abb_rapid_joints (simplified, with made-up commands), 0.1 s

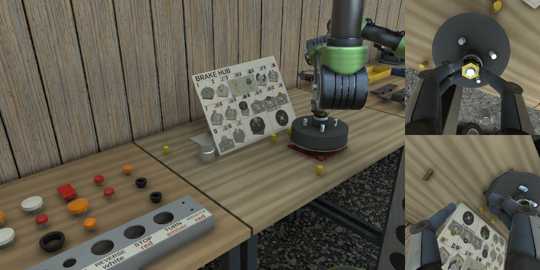R joints -19 -19 126 -32 -83 -127, 378 -180 203, 0 0 -100, -80 60 0, 59, tips 0 -39 145, 12 38 146, -12 37 146. L joints -45 -16 115 18 -62 152, 298 -42 148, 0 0 -100, 33 -94 0, 25, tips 0 18 145, 12 -24 147, -12 -24 146. Torso joints 837. Base. Camera -415 961 618, 74 -52 -43, -59 -81 -5
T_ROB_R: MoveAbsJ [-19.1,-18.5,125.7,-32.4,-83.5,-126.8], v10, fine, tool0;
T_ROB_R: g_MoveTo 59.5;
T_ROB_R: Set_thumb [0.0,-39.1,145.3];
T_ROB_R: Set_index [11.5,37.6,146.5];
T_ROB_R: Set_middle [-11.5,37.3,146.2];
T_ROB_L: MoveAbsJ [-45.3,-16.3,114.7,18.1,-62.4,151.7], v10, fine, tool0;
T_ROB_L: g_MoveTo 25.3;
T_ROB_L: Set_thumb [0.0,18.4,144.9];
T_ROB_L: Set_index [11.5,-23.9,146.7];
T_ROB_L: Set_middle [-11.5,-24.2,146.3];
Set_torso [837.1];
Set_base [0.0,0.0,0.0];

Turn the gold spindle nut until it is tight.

T_ROB_R: g_MoveTo 59.7;
T_ROB_R: Set_thumb [0.0,-38.9,145.2];
T_ROB_R: Set_index [11.5,37.9,146.5];
T_ROB_R: Set_middle [-11.5,37.7,146.2];
T_ROB_L: MoveAbsJ [-45.3,-16.3,114.7,18.1,-62.4,151.6], v10, fine, tool0;
T_ROB_L: g_MoveTo 7.8;
T_ROB_L: Set_thumb [0.0,-6.6,132.0];
T_ROB_L: Set_index [11.5,0.1,137.7];
T_ROB_L: Set_middle [-11.5,-1.2,138.4];
Set_base [-0.1,-0.1,0.0];
